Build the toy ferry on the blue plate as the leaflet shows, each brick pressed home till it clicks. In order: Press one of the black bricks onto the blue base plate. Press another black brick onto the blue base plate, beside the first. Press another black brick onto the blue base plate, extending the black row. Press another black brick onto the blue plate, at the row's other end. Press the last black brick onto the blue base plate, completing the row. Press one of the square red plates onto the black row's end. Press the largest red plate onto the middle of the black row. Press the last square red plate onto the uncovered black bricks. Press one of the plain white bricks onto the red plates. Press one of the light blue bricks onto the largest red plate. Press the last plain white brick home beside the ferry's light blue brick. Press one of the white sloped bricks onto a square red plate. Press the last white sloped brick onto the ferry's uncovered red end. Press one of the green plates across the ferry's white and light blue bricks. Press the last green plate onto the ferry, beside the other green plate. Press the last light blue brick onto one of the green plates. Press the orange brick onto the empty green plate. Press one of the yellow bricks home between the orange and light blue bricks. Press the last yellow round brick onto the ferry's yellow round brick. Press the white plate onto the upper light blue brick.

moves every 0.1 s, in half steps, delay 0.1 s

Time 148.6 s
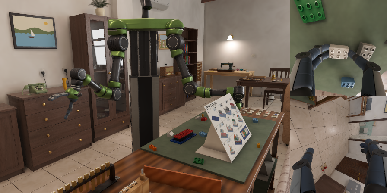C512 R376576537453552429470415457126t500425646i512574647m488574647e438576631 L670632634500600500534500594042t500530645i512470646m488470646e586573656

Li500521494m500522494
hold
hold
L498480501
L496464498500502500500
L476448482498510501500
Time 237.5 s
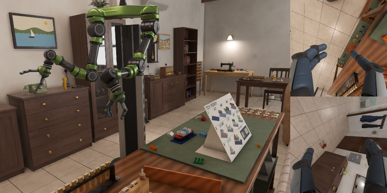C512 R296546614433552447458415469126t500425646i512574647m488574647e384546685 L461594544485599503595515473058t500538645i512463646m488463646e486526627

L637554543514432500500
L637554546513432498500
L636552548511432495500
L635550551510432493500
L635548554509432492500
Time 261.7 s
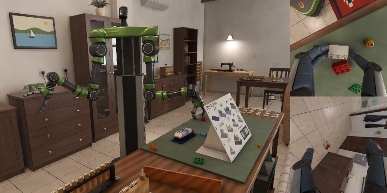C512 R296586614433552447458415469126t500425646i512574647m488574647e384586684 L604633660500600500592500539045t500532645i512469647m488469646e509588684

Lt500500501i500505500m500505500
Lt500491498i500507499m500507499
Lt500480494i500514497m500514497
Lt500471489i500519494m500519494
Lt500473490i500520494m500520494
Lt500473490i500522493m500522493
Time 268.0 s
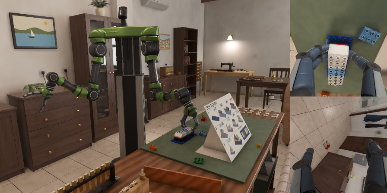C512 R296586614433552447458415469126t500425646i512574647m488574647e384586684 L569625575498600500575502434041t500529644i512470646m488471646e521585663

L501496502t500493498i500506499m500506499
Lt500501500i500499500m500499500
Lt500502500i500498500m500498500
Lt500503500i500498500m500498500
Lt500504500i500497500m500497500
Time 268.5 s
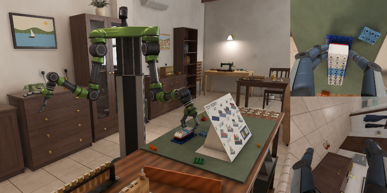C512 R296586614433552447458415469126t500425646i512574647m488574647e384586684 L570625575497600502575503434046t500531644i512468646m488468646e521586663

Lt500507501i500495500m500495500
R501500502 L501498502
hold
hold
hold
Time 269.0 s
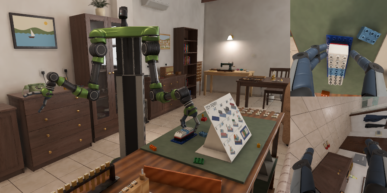C512 R296586614433552447458415469126t500425646i512574647m488574647e384586684 L570625576497600502575503434058t500538645i512463646m488463646e521586663

hold
L499496503
L499486503
L499472503
L501464502
L501464502
L501476502
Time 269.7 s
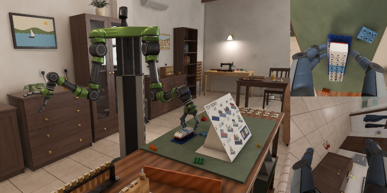C512 R296586614433552447458415469126t500425646i512574647m488574647e384586684 L570621576498600501575503434058t500538645i512463646m488463646e521585662

hold
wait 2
Li500499500m500499500
Lt500506502i500494502m500494502
Lt500518503i500482503m500482503
Lt500528502i500475502m500475502
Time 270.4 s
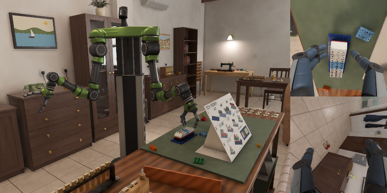C512 R296586614433552447458415469126t500425646i512574647m488574647e384586684 L570618576497600501575503434064t500541646i512460647m488460647e521585661

Lt500527500i500469499m500469499
Lt500521497i500478497
Lt500512497m500487497
hold
hold
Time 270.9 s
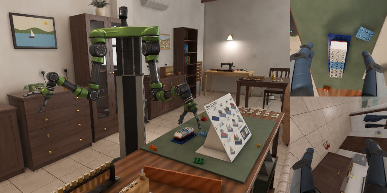C512 R296586614433552447458415469126t500425646i512574647m488574647e384586684 L570618576497600501575503434126t500574646i512427647m488427647e521585661

L514500510500494500500
L531502520503488501500t500495500i500504500m500504500
L555504535504480502500t500488500i500512500m500512500
L574506549504476502500t500488500i500512500m500512500
L594508562504470502500t500489500i500511500m500511500
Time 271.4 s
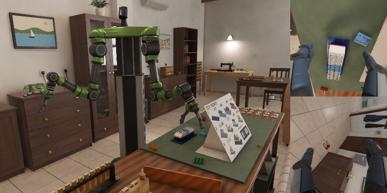C512 R296586614433552447458415469126t500425646i512574647m488574647e384586684 L575619579497600503580504440116t500567646i512434647m488434647e523585661

L604508570504466502500t500489500i500511500m500511500
L603508568503468501500t500488500i500511500m500512500
L596508564503470501500t500489500i500511500m500511500
L592508561502474499500t500489499i500511499m500511499
L593506563502476499500t500489494i500512494m500512494
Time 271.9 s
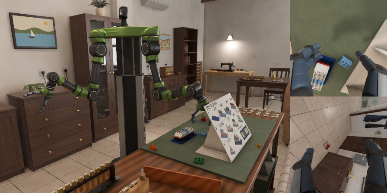C512 R297586614433552447458415469126t500425646i512574647m488574647e384586684 L596621593494600504591507459083t500551646i512450647m488450647e530584662

L602506569501476497500t500488490i500512490m500512490
L608508575499476496500t500491495i500505498m500505498
L616508579501476494500t500489498i500507499m500507499
L615508582500478493500t500497496i500502496m500502496
L615508582498480494500t500493498i500507497m500507497
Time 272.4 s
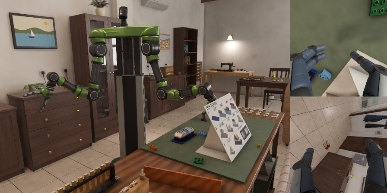C512 R297586614433552447458415469126t500425646i512574647m488574647e384586684 L619623608495600503597506476054t500535639i512464641m488464641e539582663

L609510581497480492500t500503496i500498496m500498496
L598512574497482492500t500499499i500500499m500500499
L579514565497486492500t500492496i500506498m500506498
L554516545497490495500t500500499i500500499m500500499
L531518528498494497500t500495498i500504499m500504499
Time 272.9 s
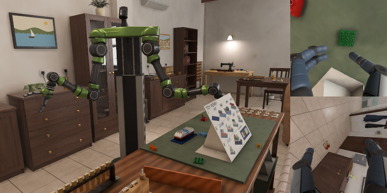C512 R297586614433552447458415469126t500425646i512574647m488574647e384586684 L640626623499600501599501489044t500530634i512468636m488469636e548579665

L513514513t500505500i500497500m500497500
Lt500498498i500502499m500502499
Lt500506500i500496500m500496500
Lt500500499i500499499m500499499
Lt500505500i500497498m500497498
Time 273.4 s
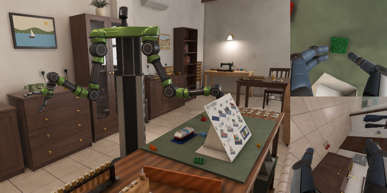C512 R297586614433552447458415469126t500425646i512574647m488574647e384586684 L643628625500600500600500491048t500532633i512467636m488467635e549578665

Lt500503500
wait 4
L498498501
hold
hold
L498506501
L501518502
L501530502
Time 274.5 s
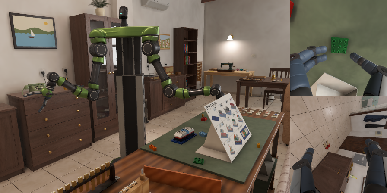C512 R297586614433552447458415469126t500425646i512574647m488574647e384586684 L643629625500600500600500491052t500535633i512466634m488466634e548578665

L501534502
L499530503
L498524501
L498514501
hold
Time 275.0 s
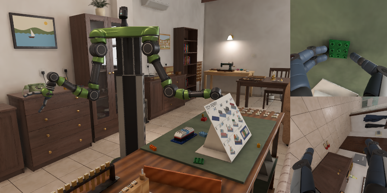C512 R297586614433552447458415469126t500425646i512574647m488574647e384586684 L643635625500600500600500491052t500535633i512466634m488466634e549578665

hold
Lt500496497i500504497m500504497
Lt500495497i500505497m500505497
hold
Lt500497499i500504499m500504499
Lt500494500i500506500m500505500
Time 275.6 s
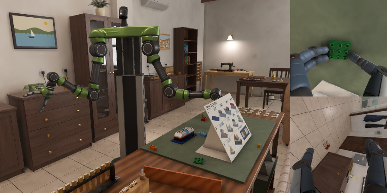C512 R297586614433552447458415469126t500425646i512574647m488574647e384586684 L643636625500600500600500491044t500531630i512470631m488470631e548578665

Lm500505500
Lt500495500i500505500m500505500
Lt500494499i500500499m500500499
Li500500499m500500499
Lt500498499i500502499m500502499
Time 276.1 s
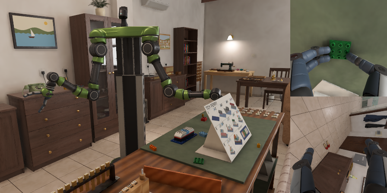C512 R297586614433552447458415469126t500425646i512574647m488574647e384586684 L643636625500600500600500491035t500525630i512472631m488472631e548578665

Lt500497498i500505498m500505498
Li500506498
hold
Li500505499m500505499
Lt500496498
hold
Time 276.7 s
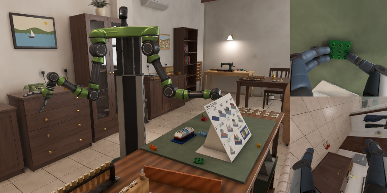C512 R297586614433552447458415469126t500425646i512574647m488574647e384586684 L643636625500600500600500491035t500526629i512473631m488473631e548578665

hold
L499480503
L496462498
L478442478501502502500
L454436454504506502500
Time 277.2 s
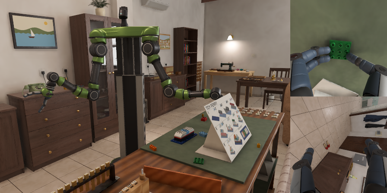C512 R297586614433552447458415469126t500425646i512574647m488574647e384586684 L643632625500600500600500491035t500526629i512474631m488474631e548579665

L426440429505510504500
L404450415505512504500
L391462409505514504500
L385472408505516504500
L382478410503518505500
